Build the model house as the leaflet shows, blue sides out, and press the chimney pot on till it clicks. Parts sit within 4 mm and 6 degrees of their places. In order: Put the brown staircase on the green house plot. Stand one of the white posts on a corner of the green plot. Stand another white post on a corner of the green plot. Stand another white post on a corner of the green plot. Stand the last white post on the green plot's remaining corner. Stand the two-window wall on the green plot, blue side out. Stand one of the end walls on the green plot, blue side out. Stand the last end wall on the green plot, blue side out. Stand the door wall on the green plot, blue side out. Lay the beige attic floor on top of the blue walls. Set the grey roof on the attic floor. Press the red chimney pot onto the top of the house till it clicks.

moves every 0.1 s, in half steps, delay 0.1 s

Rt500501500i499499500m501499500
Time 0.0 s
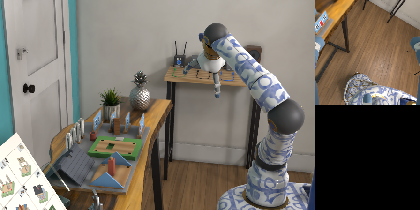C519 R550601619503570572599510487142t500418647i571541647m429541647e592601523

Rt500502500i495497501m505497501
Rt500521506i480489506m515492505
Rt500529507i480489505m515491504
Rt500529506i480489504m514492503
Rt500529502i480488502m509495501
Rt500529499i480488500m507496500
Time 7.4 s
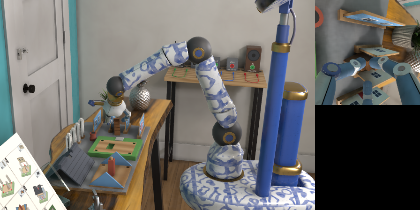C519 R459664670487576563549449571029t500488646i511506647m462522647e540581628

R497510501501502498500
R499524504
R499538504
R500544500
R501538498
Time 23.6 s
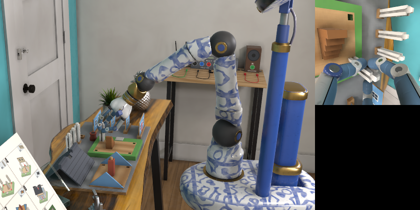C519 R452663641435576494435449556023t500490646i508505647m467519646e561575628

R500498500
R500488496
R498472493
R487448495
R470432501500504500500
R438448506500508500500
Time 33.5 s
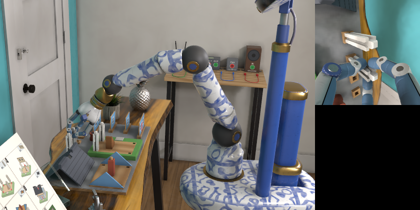C519 R425665630439579499437453562014t500490646i509505646m479512644e535585610

R508446501
R519426501
R547424505
R571436510500498500500
R577458512
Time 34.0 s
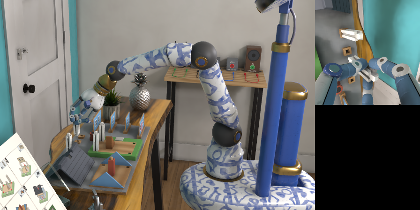C519 R430650630439579499438453562014t500491646i509506647m478513644e545580612

R575476511
R576490507501498498500
R586496509e586500646
R598496513499498497500
R604496514500498500500
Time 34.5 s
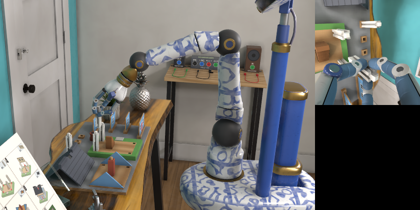C519 R452644634440580498436453561014t500491646i509506647m478513644e569575640

R605508512
R602524513501498498500
R590540511
R562552506501498498500e551522524
R537556503
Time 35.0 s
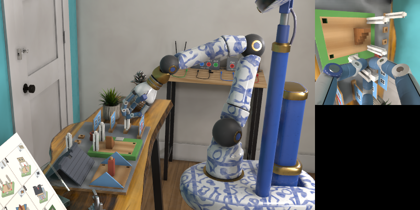C519 R479648638439579498436452560014t500491646i509506647m478513644e595582656

R517546500499498497500
R505528498
R500512500
hold
R500500500
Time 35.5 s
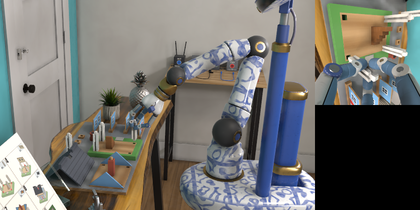C519 R484658638439580497435453560014t500491646i509506647m478513644e597583657

hold
R500502500502500501500
R501508498505500504500
R501516496507500505500
R501516498
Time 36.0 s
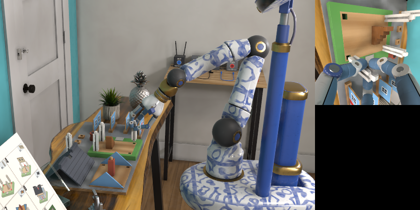C519 R484660638438579499436450558014t500491646i509506647m478513644e597583655

R500512500
R500512500
R500510500
R500508500
R500506500
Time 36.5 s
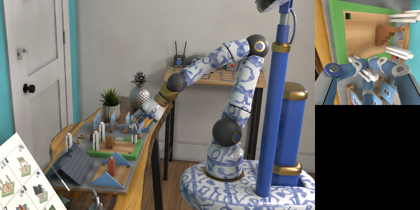C519 R484663638438578500436449558014t500491646i509506647m478513644e596581652

R500504500
hold
hold
Rt500498501i500498500m497502499
Rt500497502i500497500
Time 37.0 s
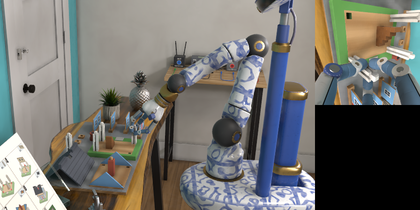C519 R484664638438578500436449558014t500491646i509506647m478513644e595581652

Ri499495500
Ri499498499m497502499
Rt500501500i500501500m494503502
Rt500502499i500502500m493503502
Rm493503502
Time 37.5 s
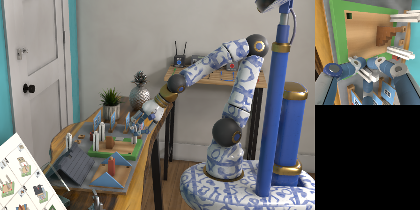C519 R484664638438578500436449558019t500489648i508503646m472517644e595581652

Rm495502501
Rm496502501
Rm498501501
hold
hold
R500488496
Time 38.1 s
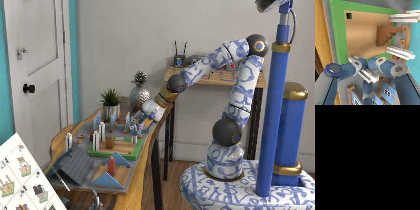C519 R484664638438578500436449558023t500490647i508504647m466520646e595581652

R500474494
R498450495
R491430495
R460434487
R427452477498502499500e432476481
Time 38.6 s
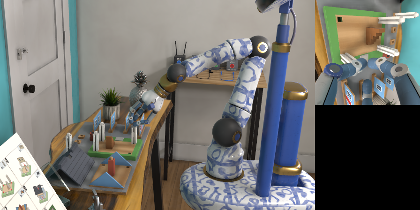C519 R483652636438578500436449558023t500490647i508504647m466520646e598583655

R409472470e412468462
R405486468e407470446
R405496468499502502500
R403502468497504501500
R402506470
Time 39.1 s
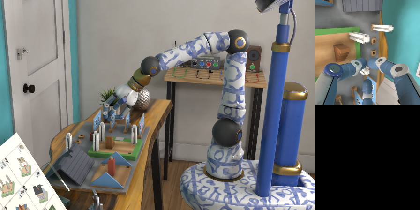C519 R458646628439579500436451560023t500490647i508504647m466520646e575576643

R402506470499502502500
R402510470
R404520472499502502500
R413540476
R426556481497502501500
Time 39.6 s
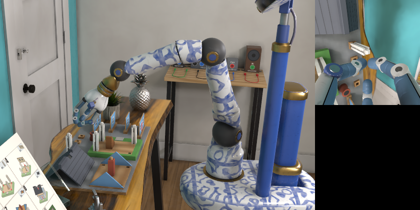C519 R431650618439580500437452561023t500490647i508504647m466520646e550579613

R457564490
R485562501
R502546507
R503528510
R502512507
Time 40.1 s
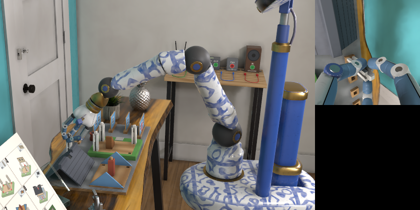C519 R423664616439579499438453562023t500490647i508504647m466520646e537585608

hold
hold
hold
Rm504498501
Rm503498501
Rm507496498
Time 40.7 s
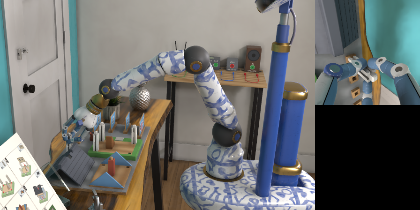C519 R424665617439579499438452562022t500490647i508504647m467519647e536585608

Rm507496498
Rm507496498
Rm507496498
Rm507496498
Rm506496498
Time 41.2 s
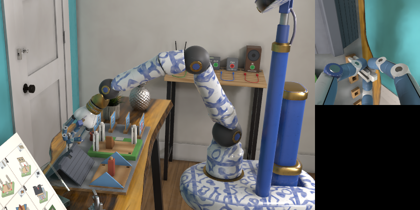C519 R424665617439579499438452562015t500490647i508504647m476514645e536585608

Ri500501500m507496497
Ri500502500
Rt500501499i499503500
Ri498504500
R500498500
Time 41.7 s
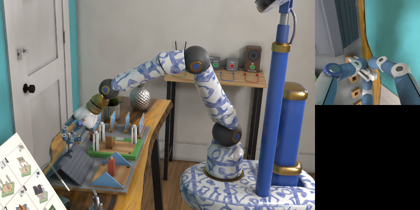C519 R424665617439579499438452562015t500490647i509505647m478512644e536585608

R500486500i497503499
R502466501
R506438500
R515414499
R539408500
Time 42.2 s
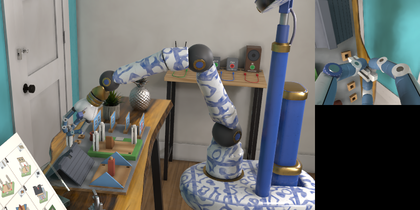C519 R425655617439579499438453562014t500490646i509506646m478513644e539583609

R563414498502498501500
R586434498
R601458498
R610482497499498497500
R612496497
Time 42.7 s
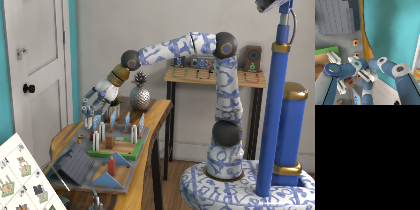C519 R446638616439579499437452561014t500490646i509506646m478513644e561575624

R610506497501498498500
R609518494500498500500
R600540495501498498500
R589560495501498498500
R562570495501498498500
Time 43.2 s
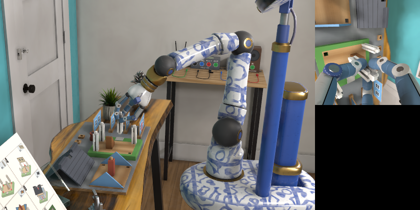C519 R475644616438579498437451560014t500490646i509506646m478513644e582579653

R533572498
R513556499499498497500e497498492
R506536500
R504516501
R501504498
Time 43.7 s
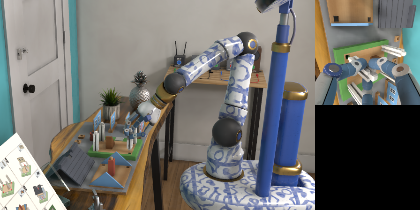C519 R481658616438579498436452559014t500490646i509506646m478513644e586579654

hold
hold
R499506502501498498500
R497514501
R498514499
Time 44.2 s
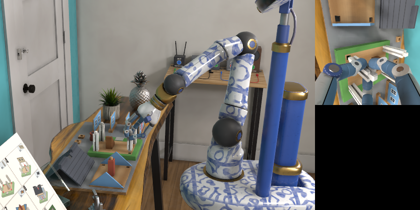C519 R481659616439579498435452559014t500490646i509506646m478513644e586579653

R500512500
R502510501
R500510500
R500508500
R500506500
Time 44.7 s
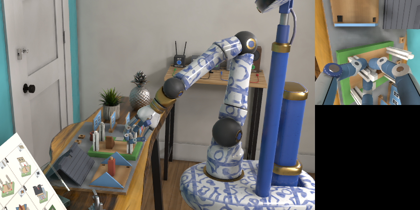C519 R481663616439579497435452559014t500490646i509506646m478513644e584578651

R500504500
hold
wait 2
R500498500t500487500i511506500m504498503
Rt500478500i518510500m500500504
R500496500t500472499i525513499m494504504
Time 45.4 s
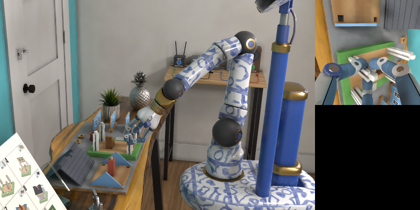C519 R481663616439579498435452559017t500488646i510507646m478513644e584578650

R500492500t500483500i520511499m490506502
R500484500t500494500i508505500m492505499
R497472501503498499500t500501501i500500501
R493448508501498496500m498501499
R486432520501496492500e496514544
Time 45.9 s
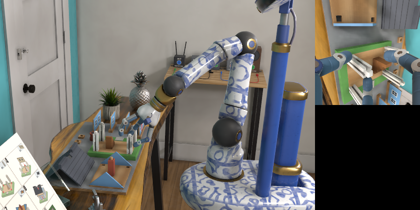C519 R481659616440580498434452558056t500464646i533519646m471517647e585579652

R473434543502490488500t500501500e481512544
R456446565503486482500e465508532
R445464578503486480500e450504520
R441480582504484478500e437502515
R440492584504480478500e425504517
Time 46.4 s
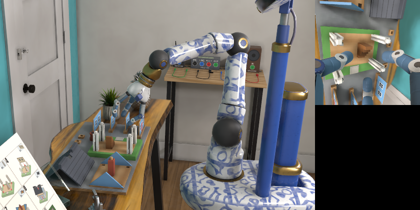C519 R473645629452587493423462550054t500465647i531517647m470518647e578582662

R440498586502480477500e415516528
R441502589500480477500e405532541
R441508589500478477500e395548550
R440516586500480477500e392562549
R440520586500480478500
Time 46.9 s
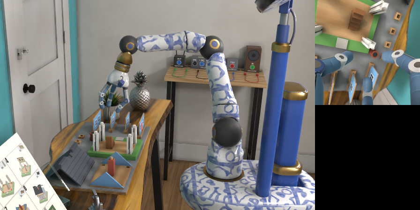C519 R457645652476596484407482532054t500465647i531517647m470518647e553589672

R442526585499482480500
R443534583498482482500
R448546576499484485500
R456558567501488487500
R473564543501494492500
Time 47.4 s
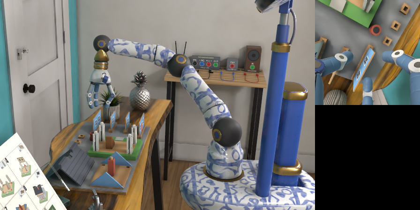C519 R443654674498598478401501514054t500465647i531517647m470518647e523610678

R487562518501498496500
R498546506
R499528502
R501514503500500500500
R500504500
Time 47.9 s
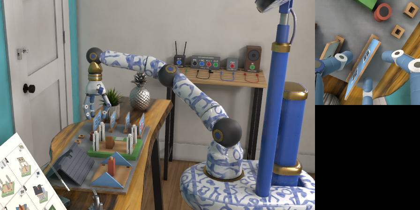C519 R439667679503597478401505511054t500465647i531517647m470518647e517619679

hold
hold
Rt500503500i497498500m503498500
Rt500506500i495497500m505497500
R500498500
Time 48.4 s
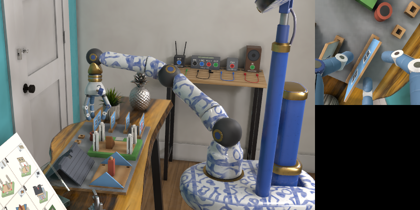C519 R439668679503597478401505510051t500467647i529517647m471517647e516620679

Rt500506500i495497500m505497500
Rt500506500i495497500m505497500
Rt500505500i495497500m505497500
Rt500506500i495497500m505497500
Rt500505500i495497500m505497500
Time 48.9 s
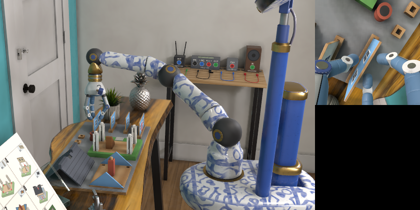C519 R439668679503597478401505511035t500475647i523513647m478513647e516620679

Rt500505500i495497500m505497500
Rt500505500i495497500m505497500
Rt500505500i495497500m505497500
Rt500505500i495497500m505497500
Rt500505500i495497500m505497500
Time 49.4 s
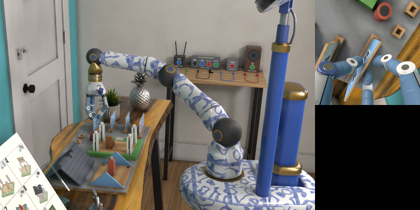C519 R439668679503597478401505511018t500484647i515508647m485509647e516620679

Rt500505500i495497500m505497500
Rt500505500i494497500m506497500
Ri494497499m506496499
Rt500500499i499499499m506496499
Rt500504498i496497498m504497498
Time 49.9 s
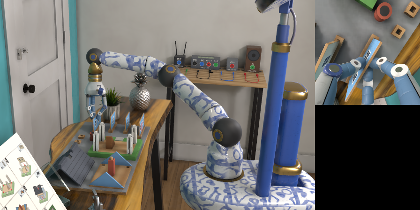C519 R439668679503597478401505511005t500488648i508506648m492506648e516620679

Rt500509496i492494495m507494495
Rt500514494i487491492m511492492
R502496501t500514493m512491491
R502484501i489491492
R501468498500502500500t500512494
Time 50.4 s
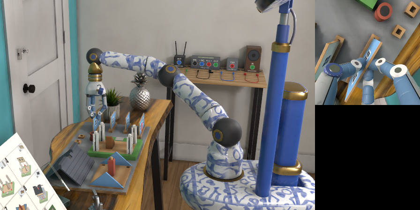C519 R439667679503597478401505511001t500490647i506505646m494505647e517620679

R504444491500514500500i488492491m512491491
R508422479500528500500
R517416460500542500500
R525422439500556500500
R533434425500566500500
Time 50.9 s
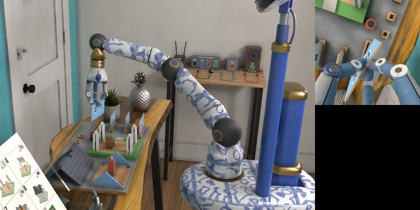C519 R441649673497598478407505536001t500490647i506505646m494505646e519612675

R536446415500572500500e575418471
R537458409498574499500e575420455
R537466407497574501500e571426443
R538474405497574501500e567432431
R539480402498574499500
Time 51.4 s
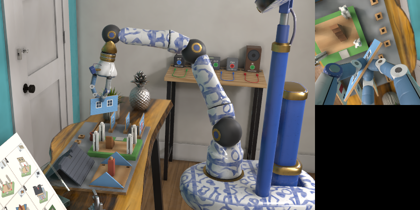C519 R451636649485598486451504587001t500490647i506505646m494505646e539590665

R540488400498570499500
R539496402498562499500
R534512417498548499500
R523526438498534499500
R513528466498520499500
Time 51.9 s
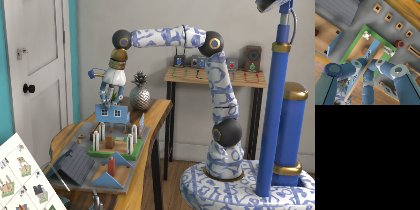C519 R461636624480598497505504600001t500490647i506505646m494505646e552578644

R506522489500508500500
R503514499
R500504500
hold
hold
R499502502496498500500
